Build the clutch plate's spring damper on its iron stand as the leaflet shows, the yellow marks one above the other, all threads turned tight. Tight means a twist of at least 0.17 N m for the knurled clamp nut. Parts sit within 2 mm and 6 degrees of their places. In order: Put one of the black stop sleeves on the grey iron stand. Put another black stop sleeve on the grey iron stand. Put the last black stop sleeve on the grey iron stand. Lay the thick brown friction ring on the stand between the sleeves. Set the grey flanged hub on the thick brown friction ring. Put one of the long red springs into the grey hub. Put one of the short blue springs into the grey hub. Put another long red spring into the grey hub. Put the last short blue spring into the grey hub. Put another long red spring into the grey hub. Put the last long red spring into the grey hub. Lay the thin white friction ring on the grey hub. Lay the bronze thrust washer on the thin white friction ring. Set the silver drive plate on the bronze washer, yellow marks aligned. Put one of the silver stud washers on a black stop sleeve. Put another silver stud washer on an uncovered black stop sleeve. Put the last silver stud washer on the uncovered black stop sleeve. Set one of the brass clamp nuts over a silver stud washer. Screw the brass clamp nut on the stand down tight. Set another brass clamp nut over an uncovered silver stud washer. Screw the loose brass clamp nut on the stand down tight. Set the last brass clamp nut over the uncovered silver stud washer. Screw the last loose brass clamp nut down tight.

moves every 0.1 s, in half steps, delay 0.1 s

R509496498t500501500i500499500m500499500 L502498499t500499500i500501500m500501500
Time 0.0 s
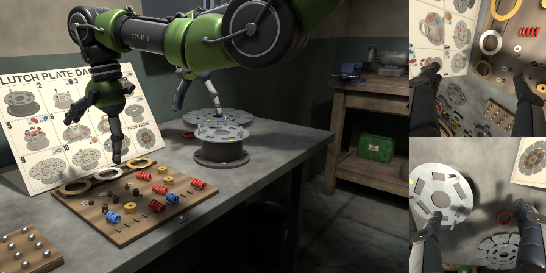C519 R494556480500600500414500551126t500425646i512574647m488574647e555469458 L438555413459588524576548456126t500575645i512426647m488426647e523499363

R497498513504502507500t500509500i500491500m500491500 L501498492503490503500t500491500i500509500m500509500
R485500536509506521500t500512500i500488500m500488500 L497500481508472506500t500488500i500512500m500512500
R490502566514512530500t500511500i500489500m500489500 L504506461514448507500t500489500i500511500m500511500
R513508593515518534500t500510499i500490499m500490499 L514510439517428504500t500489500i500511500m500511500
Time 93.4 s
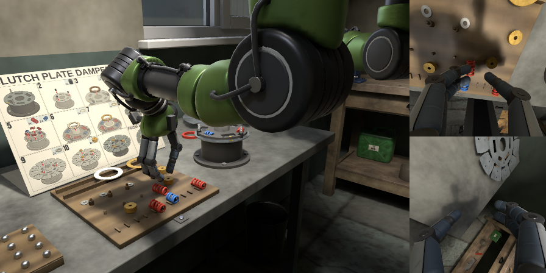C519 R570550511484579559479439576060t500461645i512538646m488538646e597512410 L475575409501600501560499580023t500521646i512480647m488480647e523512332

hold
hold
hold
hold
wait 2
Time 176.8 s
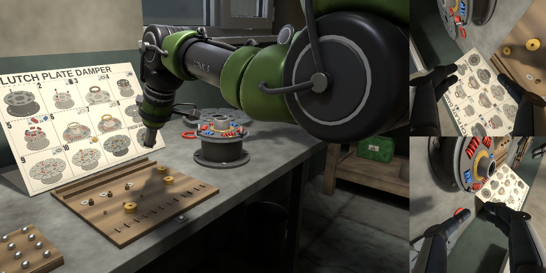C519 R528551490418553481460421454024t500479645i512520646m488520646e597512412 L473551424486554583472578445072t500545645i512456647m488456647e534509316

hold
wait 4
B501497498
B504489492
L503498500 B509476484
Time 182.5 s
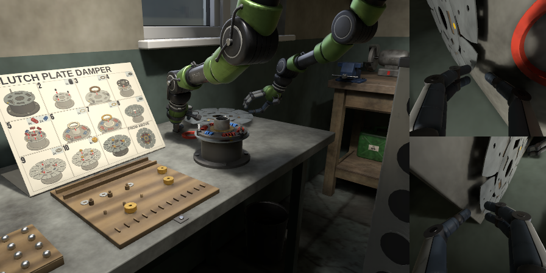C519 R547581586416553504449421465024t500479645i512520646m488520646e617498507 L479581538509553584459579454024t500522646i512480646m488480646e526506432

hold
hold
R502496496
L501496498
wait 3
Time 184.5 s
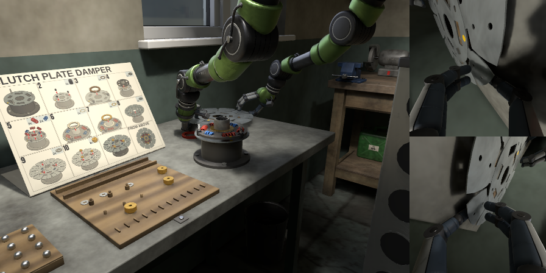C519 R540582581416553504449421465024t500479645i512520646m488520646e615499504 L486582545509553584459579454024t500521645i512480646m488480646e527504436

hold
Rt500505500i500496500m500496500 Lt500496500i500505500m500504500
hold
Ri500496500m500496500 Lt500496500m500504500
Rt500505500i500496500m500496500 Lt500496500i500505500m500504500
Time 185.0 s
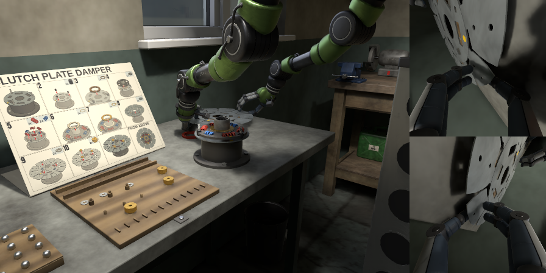C519 R540582581416553504449421465017t500483645i512517646m488517646e615499504 L486582545509553584459579454018t500518645i512484646m488483646e527504436

Rt500505500i500496500m500496500 Lt500496500i500505500m500504500
R501496498t500499500i500496500m500496500 Lt500501500m500504500
Ri500496500m500496500 Li500505500m500505500
Ri500496500m500496500 Li500505500m500505500
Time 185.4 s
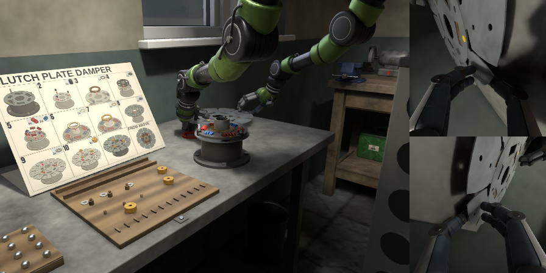C519 R540582581416553504449421465012t500484646i512512646m488512646e615499504 L486582545509553584459579454012t500517645i512489646m488488646e527504436

Ri500496500m500496500 Li500505500m500505500
Rt500501500i500496500m500496500 Li500500499m500505500
Rt500501500i500501500m500495500 Li500500499m500505500
Lt500494498i500506497m500503498
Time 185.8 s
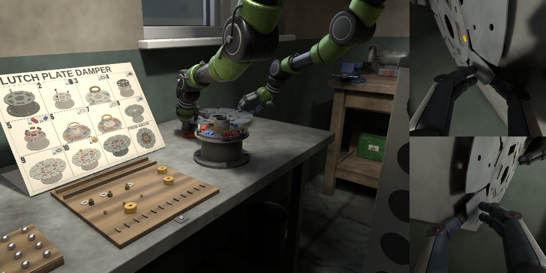C519 R540582581415553504449421465010t500482646i512510647m488508646e615499504 L486582545509553584459579454010t500519645i512490647m488493647e527504436

Rt500506498i500495498m500497499 Lt500488495i500511496m500506496
Rt500512495i500490496m500494496 Lt500485494i500514495m500508495
Rt500509496i500492497m500497497 Li500514494
Rt500509496i500490496m500497498 Li500515494
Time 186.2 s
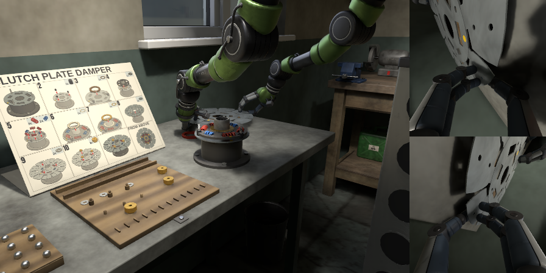C519 R540582581415553504449421466005t500485645i512510647m488502644e615499505 L486582545509553584459579455003t500516644i512490647m488500643e527504436

R503488497500500500500t500510496i500489496m500498499 L502488496
R507472494t500512495i500488495m500497499 L505472493
R513446490t500513494i500487494m500496498 L513446490
R522418485t500514494i500486494 L522418483
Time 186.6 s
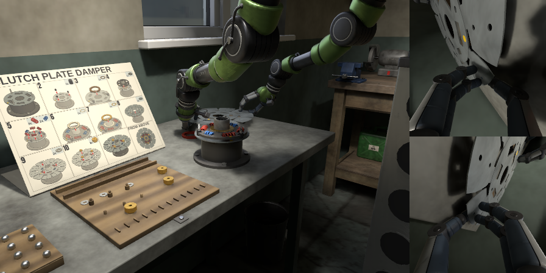C519 R540581580415553503449421466003t500485645i512510647m488500643e615500504 L486580545509553584459579455003t500516644i512491647m488501642e527505435

R534406477501496498500 L539406471501496503500
R546402474503492499500 L556404457501492503500
R556416472503484499500 L576418439499484502500
R563436470502476501500 L596438424499476502500
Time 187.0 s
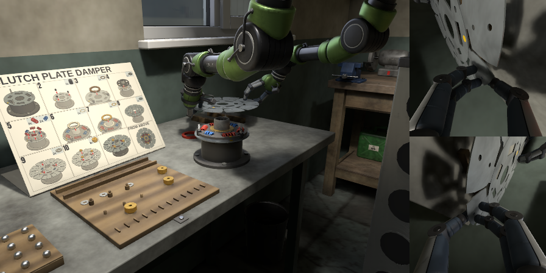C519 R545567577415553501450421465003t500485645i512510646m488500643e621505495 L492567540507553585460579454003t500516644i512491647m488501642e533508426

R565454471500468500500 L611454415499470502500
R565464469500464500500 L622466409499466502500
R566470468503464499500 L625470408499464502500
R565470465503464499500 L626472409499464502500i500515493m500501500
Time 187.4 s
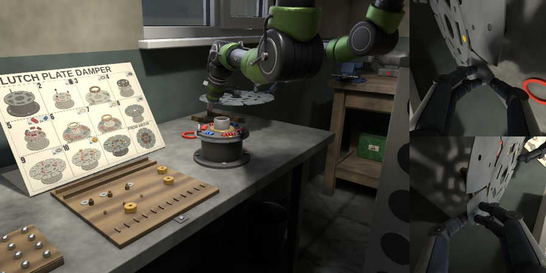C519 R555559573416553487457420458003t500485645i512510646m488499642e626507492 L509559527493553585468579448003t500516644i512491647m488501642e543512408

R563472464503464499500 L626472409499464502500
R560470463503464499500 L628472411499464502500
R558472462503464499500 L629472412500466500500
R559472460503464499500 L630472415500466500500
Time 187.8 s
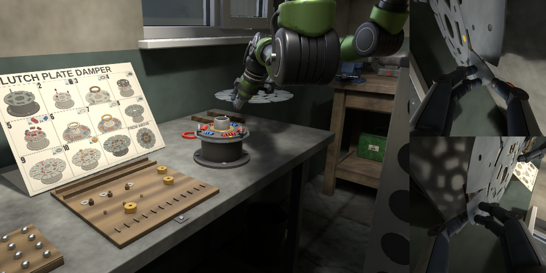C519 R565555567420553471466421450003t500485645i512510646m488499642e629507491 L529555513476553582479579443003t500516644i512491647m488501642e545512392

R553474462503466499500 L621476421498468499500
R545478465502470501500 L605480434497472501500
R533482475502478501500 L575484452497480501500
R520488485 L548490470497488501500
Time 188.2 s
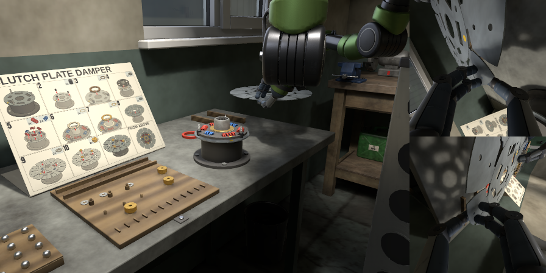C519 R574551560426552457476421444003t500485645i512510646m488499642e631508490 L547551501462552576490580440003t500516644i512491646m488501643e539511388

R509492493503494499500 L524496484
hold
R501496498 L504500495
hold
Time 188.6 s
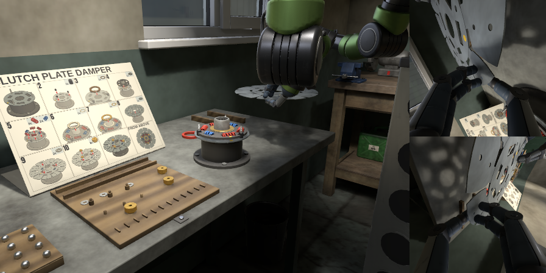C519 R576551559428552454478420444003t500485645i512510647m488500642e631508490 L552550499459552575492580440003t500516644i512491646m488501643e538511390

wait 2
B499503502
B495512509
Rt500513495i500485494m500497499 B488525519
B482537529
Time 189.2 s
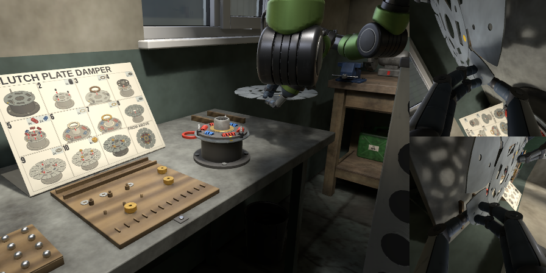C519 R574551558428552453479420444003t500485645i512510647m488499642e629508489 L551551498458552574493579440003t500516644i512491646m488501643e537511388

B477547537
B473554543
B471558545
B471558545
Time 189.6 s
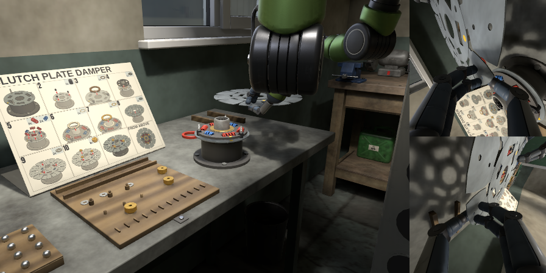C519 R549551536434552447484421441003t500485645i512509647m488499643e612508473 L532551474451552570499580440003t500516644i512491646m488501643e530511363

B474554542
B477546537
B482536530
L505500504494500501500 B488525521
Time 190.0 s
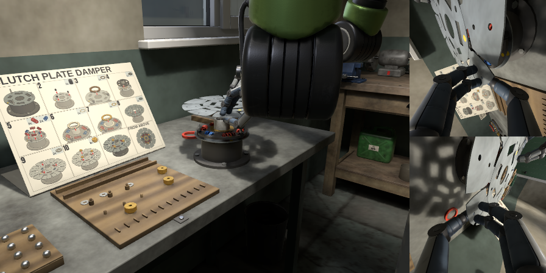C519 R522550506441553439491421440003t500485645i512509647m488499643e592508453 L513550442443552564506580440003t500516644i512491646m488501643e525511334

B494512510
hold
hold
hold
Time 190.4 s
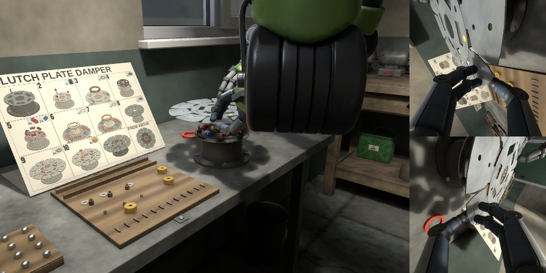C519 R515550497443553437494421439003t500485645i512509647m488499643e587508447 L508551433441553561509579440003t500516644i512491646m488501643e524511326

hold
hold
hold
hold
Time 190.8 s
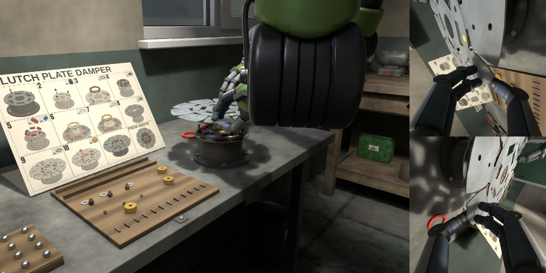C519 R516551499443552437494420440003t500485645i512509647m488499643e587508447 L509551434441553561508579439003t500516644i512491646m488501643e524511325

hold
hold
hold
hold
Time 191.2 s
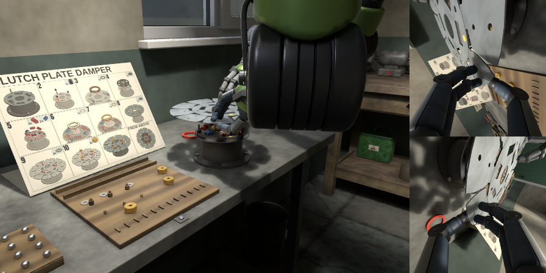C519 R515551498443552437494421440003t500485645i512509647m488499643e587508446 L508551434441553561508579440003t500516644i512491646m488501643e524511325

hold
hold
R502508494500500500500 L502508494
R503518493t500513495i500485493 L503518493
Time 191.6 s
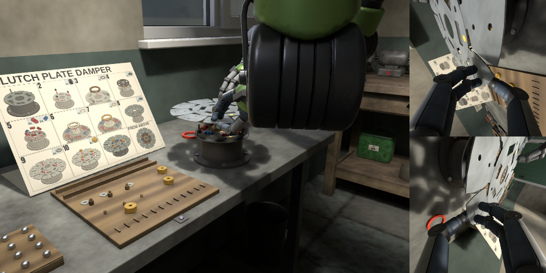C519 R515551498443552437494421440003t500485645i512509647m488499643e587508446 L508551434441553561508579440003t500516645i512491646m488501643e524511325

R505524494502500501500 L502524494
R504522495 L502524494499500502500
R502514497 L501516496
R501508498 L501510496
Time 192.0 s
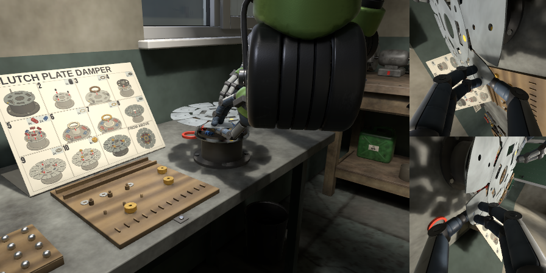C519 R516554497443552437494420440002t500485645i512509647m488499643e588508446 L509554433441553561508579440003t500516645i512491646m488501643e524511325

hold
R501500498
hold
hold
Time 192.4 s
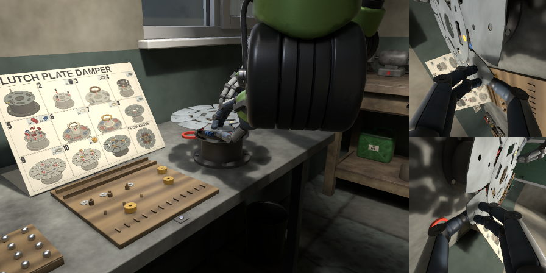C519 R516556497442552437494420440002t500485645i512509647m488499643e588508446 L509556433441552561508580440003t500516644i512491646m488501643e524511325

Lt500488495i500516493m500502499
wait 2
R501498498 L502500497
R500504500 L503504500
R500508500 L503510500
R500510500 L501512498
R501512498504500501500 L501514498
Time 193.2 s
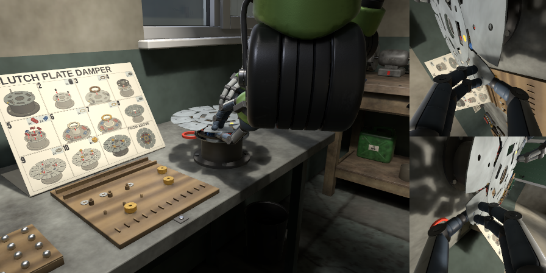C519 R516557498443552437494420440002t500485645i512509646m488499643e587508446 L509557433440552561508580440003t500516645i512491646m488501643e524511325

R501512498 L502514497
R502512497 L502514497
R501512498 L502512497
R501512498 L501512496
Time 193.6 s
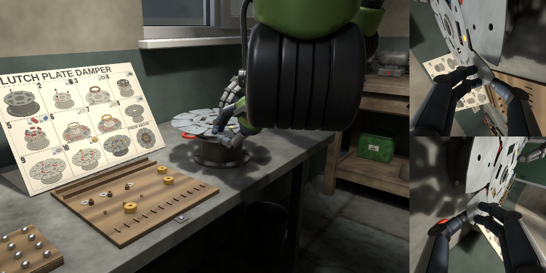C519 R516559498442552437494420440002t500485645i512509646m488499642e587508446 L509559433440552561508580440003t500516645i512491646m488501642e524511325

R501512498 L500514497
R501512498 L500514497
R501512498 L501514496
R501512498 L502512497
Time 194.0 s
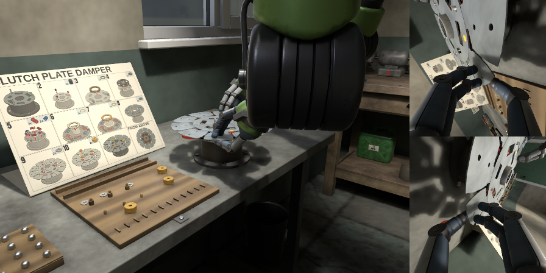C519 R516562498442552437494420440002t500485645i512509646m488499642e587508446 L509562434440552561508580440003t500516645i512491646m488502642e524511325

R501512498 L502514497
R501510498 L501512496
R501506498
L501502496
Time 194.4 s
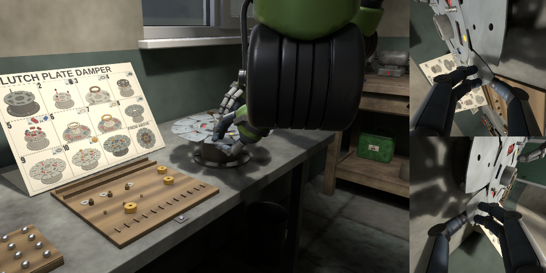C519 R516564498442552437494420440002t500485645i512509646m488499642e587508447 L509564434440552561508580440003t500516645i512491646m488502642e524511326

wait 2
R501500498500500500500t500507498i500492497m500499500 L500500497499500502500t500494498i500508497m500501500
Rt500499500i500499500m500499500 Lt500501500i500501500m500501500
Rt500499500i500502500m500502500 Lt500502500i500498500m500498500
Rt500497500i500503500m500503500 Lt500503500i500497500m500497500
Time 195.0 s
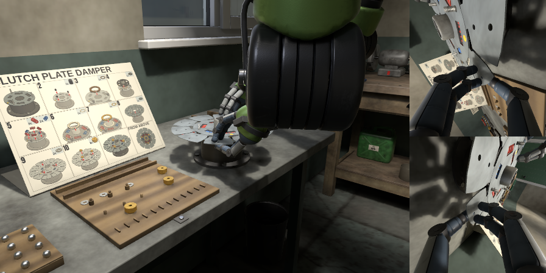C519 R516564498442552437494420440003t500484646i512509647m488499643e587507447 L509564433440552561508580440004t500517645i512491647m488501643e524511325

Rt500497500i500505500m500505500 L501500498498500499500t500503500i500496500m500495500
Rt500492500i500510500m500514502 Lt500507500i500490500m500487502
R501498496t500495500i500509500m500516503 Lt500504500m500483503
Rt500498500m500515503 Lt500501500i500493500m500485503
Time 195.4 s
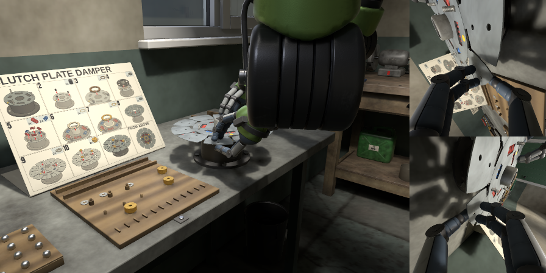C519 R516564498442552437494420440013t500480646i512514647m488504643e587507447 L509564433440552561508579440013t500521645i512486647m488496643e524511326

Rm500510502 Lm500490502
hold
R501498508m500503501 L499498489i500499500m500497501
R503498522 L498498473
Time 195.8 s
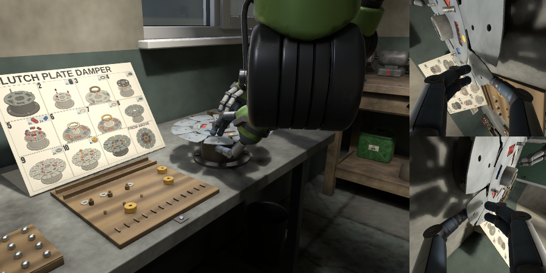C519 R516564498442552437494420440026t500477646i512520647m488519646e587508447 L509564433440552561508579440025t500522645i512480647m488481646e524511326

R504498539 L497498456
R507498549 L495498445t500500501
R506486553 L494486444
R507466552 L494466444
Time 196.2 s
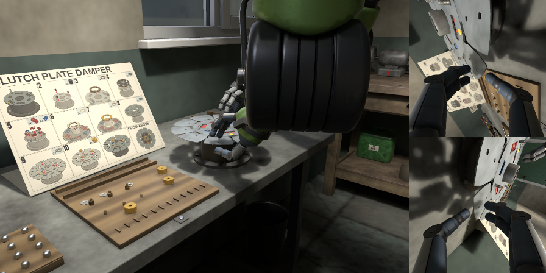C519 R516564503442552437494420440026t500477646i512521647m488521647e586506451 L508564428440552561508579439026t500522645i512479647m488480647e523510321

R505450545 L495452452
R505446535 L497450462
R504458521 L498460473
R503474510
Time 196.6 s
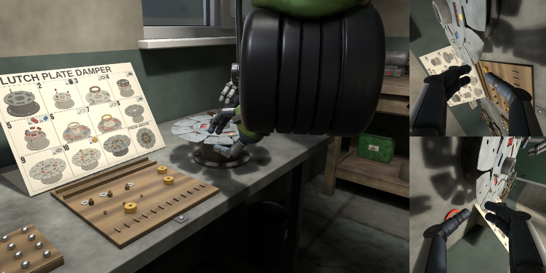C519 R517559510442552437494420440026t500477646i512521647m488521647e584503457 L507558421441553561508579439026t500522646i512479647m488480647e521508313

hold
L500496497
hold
R501498498
Lm500499500
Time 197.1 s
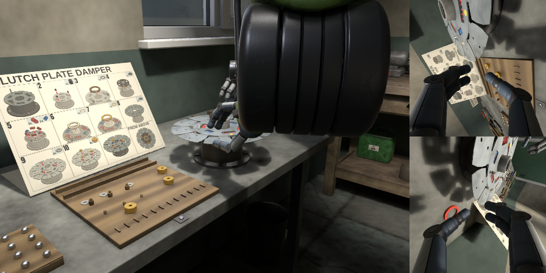C519 R517555512442552437494420440026t500477646i512521647m488521647e584503458 L507555419440552561508579440026t500522646i512479647m488480647e521508311

Lt500508502i500492502m500492502
Lt500525505i500475505m500475505
Lt500539503i500463503m500463503
Lt500543497i500456497m500456497
Lt500530495i500469495
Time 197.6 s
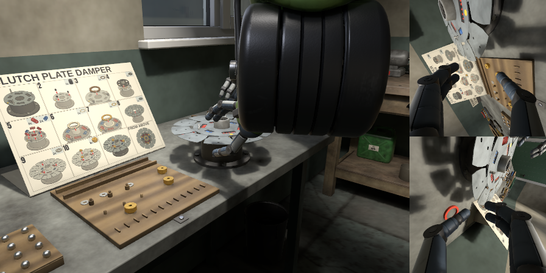C519 R517555512442552437494420440026t500477646i512521647m488521647e584503458 L507555419440552561508579440084t500552651i512451651m488451651e521508311

Lt500516496i500482496m500482496
Lt500506498
hold
R504498498 L497498498498502499500t500497500i500504500m500504500
R529494502500508500500 L483496496493516497500t500488500i500512500m500512500
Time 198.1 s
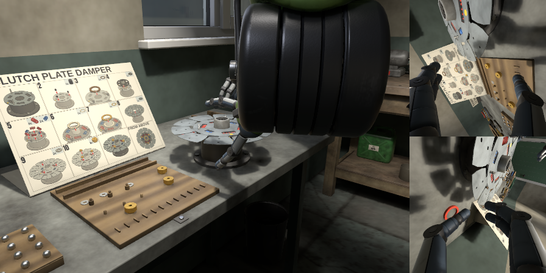C519 R517555512442552437494420440026t500477646i512521647m488521647e584503458 L507555419440552561508579440126t500575646i512426647m488426647e521508311

R561490507500518500500 L461498494483532492500
R595484512500530500500 L434508493470552489500t500490499i500510499m500510499
R621480515502536501500 L417524492460568486500t500490499i500510499m500510499
R634480518500540500500 L404536492452580487500t500489500i500511500m500511500
